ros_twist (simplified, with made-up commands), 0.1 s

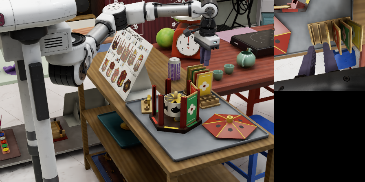R 823 111 206, -1 6 -100, -7 100 6, 16. Base. Camera -50 -1342 894, 33 84 -44, 93 -38 -2

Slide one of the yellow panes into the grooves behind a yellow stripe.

twist: {linear: {x: 0.055, y: 0.061, z: -0.097}, angular: {x: 0.05, y: -0.01, z: -0.10}}
gripper: {position: 0.016}
cmd_vel: {linear: {x: 0.000, y: 0.000}, angular: {z: 0.00}}
